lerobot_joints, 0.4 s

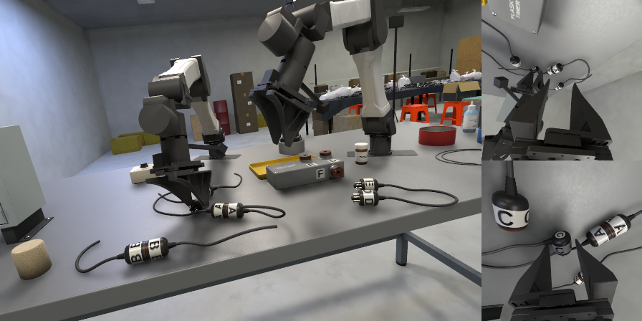R joints 18 48 58 57 88 31, 525 -114 25, 25 12 -96, 20 96 18, 48. L joints 29 19 81 48 83 -11, 449 74 141, 40 -35 -85, 66 75 0, 42. Camera 977 197 250, -89 -38 -26, -36 92 -12
{"right_j1.pos": 18.4, "right_j2.pos": 48.1, "right_j3.pos": 58.4, "right_j4.pos": 57.4, "right_j5.pos": 87.9, "right_j6.pos": 31.5, "right_grip.pos": 64, "left_j1.pos": 28.7, "left_j2.pos": 19.2, "left_j3.pos": 80.7, "left_j4.pos": 48.4, "left_j5.pos": 83.3, "left_j6.pos": -10.9, "left_grip.pos": 55}

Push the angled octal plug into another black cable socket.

{"right_j1.pos": 18.4, "right_j2.pos": 48.5, "right_j3.pos": 58.9, "right_j4.pos": 56.6, "right_j5.pos": 87.9, "right_j6.pos": 31.6, "right_grip.pos": 63, "left_j1.pos": 28.7, "left_j2.pos": 19.2, "left_j3.pos": 80.7, "left_j4.pos": 48.4, "left_j5.pos": 83.3, "left_j6.pos": -10.9, "left_grip.pos": 55}
